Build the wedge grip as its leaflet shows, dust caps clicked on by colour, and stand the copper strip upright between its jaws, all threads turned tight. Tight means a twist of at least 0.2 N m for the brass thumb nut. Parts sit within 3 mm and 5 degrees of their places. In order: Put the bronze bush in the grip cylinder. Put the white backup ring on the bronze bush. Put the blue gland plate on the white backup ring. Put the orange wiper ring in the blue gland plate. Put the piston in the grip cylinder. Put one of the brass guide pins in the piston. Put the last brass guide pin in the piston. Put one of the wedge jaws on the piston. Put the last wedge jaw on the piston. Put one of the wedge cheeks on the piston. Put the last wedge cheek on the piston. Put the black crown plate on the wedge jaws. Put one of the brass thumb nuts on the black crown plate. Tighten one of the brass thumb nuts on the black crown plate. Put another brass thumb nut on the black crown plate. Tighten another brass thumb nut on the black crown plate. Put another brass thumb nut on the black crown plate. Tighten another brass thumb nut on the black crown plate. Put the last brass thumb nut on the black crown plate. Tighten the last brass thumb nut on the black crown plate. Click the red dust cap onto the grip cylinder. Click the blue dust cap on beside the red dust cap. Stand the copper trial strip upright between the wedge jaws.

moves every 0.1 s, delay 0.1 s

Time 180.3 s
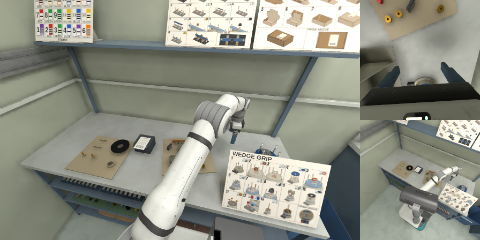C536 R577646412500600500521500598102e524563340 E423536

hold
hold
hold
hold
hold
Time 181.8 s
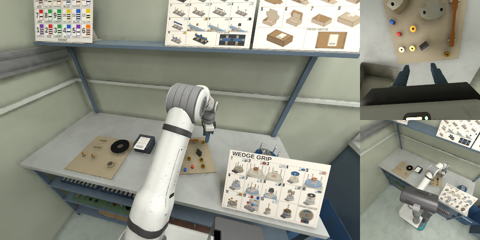C536 R534650411500600501492499600048e501546337 E423536

R431505499499487500500
R431506499500487501500
R431506499500486501500
R431505499500486501500
R431505500500486500500
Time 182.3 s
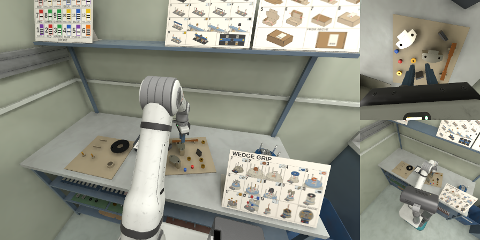C536 R498653411500600500467500594025e484541336 E423536

R432506500500487500500
R432506499500487501500
R431506499500486501500
R431505499500486501500
R431505500500487501500
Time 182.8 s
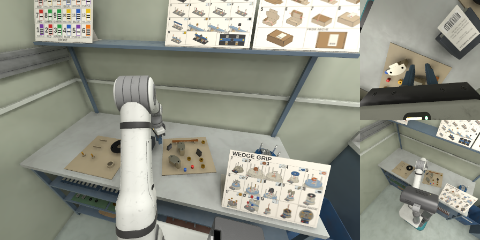C536 R462656410500600500445500583025e468541337 E423536

R431506500500487501500
R431506500500486500500
R431506499500486500500
R432506499500487501500
R432506499500487501500
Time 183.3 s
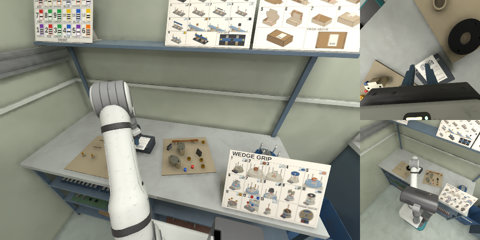C536 R425659410501600500426500567025e450547339 E423536

R432506500500486501500
R431506500500486500500
R431506500500487500500
R431506499500487501500
R432506499500486501500
